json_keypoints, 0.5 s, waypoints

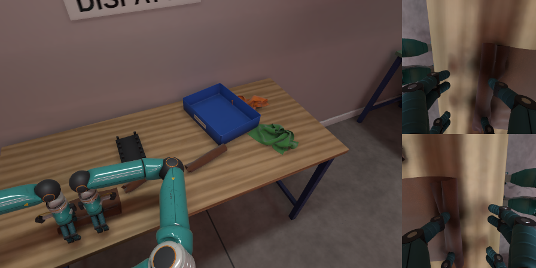R 403 -42 48, -10 0 -100, -100 1 10, 69, tips 0 -44 146, 12 43 147, -12 42 147. L 406 60 49, -10 0 -99, 99 0 -10, 70, tips 0 44 145, 12 -43 147, -12 -43 146. Base. Camera -136 -221 977, 63 -28 -72, -39 -92 1
{"right": {"points": [414.4, -41.1, 167.3, 447.4, -42.0, 43.6, 358.4, -41.1, 52.2], "thumb": [0.0, -43.8, 145.6], "index": [11.5, 43.0, 146.9], "middle": [-11.5, 42.3, 146.6]}, "left": {"points": [418.3, 59.9, 168.1, 450.5, 60.0, 44.1, 361.4, 60.2, 53.3], "thumb": [0.0, 44.1, 145.4], "index": [11.5, -42.6, 146.7], "middle": [-11.5, -42.6, 146.4]}, "base": [0.0, 0.0, 0.000]}

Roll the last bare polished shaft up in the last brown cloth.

{"right": {"points": [399.8, -41.4, 169.0, 433.3, -41.9, 45.3, 344.1, -41.0, 53.6], "thumb": [0.0, -43.2, 145.8], "index": [11.5, 43.4, 146.9], "middle": [-11.5, 42.7, 146.7]}, "left": {"points": [403.4, 60.2, 170.2, 436.4, 60.5, 46.5, 347.8, 60.7, 55.0], "thumb": [0.0, 43.8, 145.4], "middle": [-11.5, -42.2, 146.3]}, "base": [0.0, -0.2, 0.000]}
